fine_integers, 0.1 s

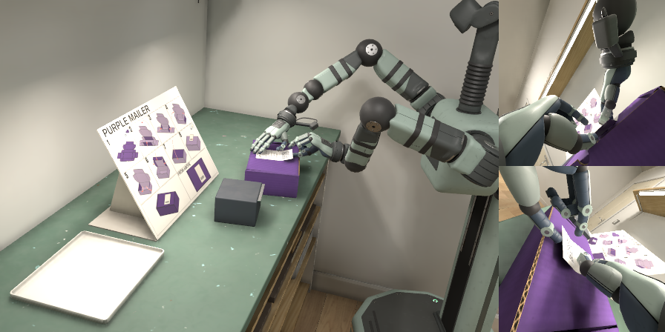R 609 -83 48, 18 15 -97, 57 79 23, 36, tips 52 72 64, 19 118 85, 5 124 90, -14 115 88. L 542 -26 95, 87 -2 -48, -48 -10 -87, 10, tips 13 -22 105, 13 -53 106, 5 -36 63, -8 -34 55. Base. Camera 644 1462 699, 2 -91 -41, -100 -5 7
60871,-8282,4808,9298,28491,3109,3605,5211,7217,6363,1931,11779,8493,476,12385,9037,-1411,11527,8831,54188,-2604,9521,-16563,15225,-9998,987,1300,-2232,10507,1272,-5314,10560,546,-3643,6260,-849,-3361,5546,0,0,0

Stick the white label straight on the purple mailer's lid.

60871,-8458,4386,9440,28589,2830,3314,5221,7212,6355,1865,11729,8555,266,11877,9457,-1211,10927,9331,52275,-1547,9773,-16799,15827,-9532,1123,1174,-2126,10543,1320,-5267,10472,543,-3647,6275,-848,-3361,5557,7,-5,-4
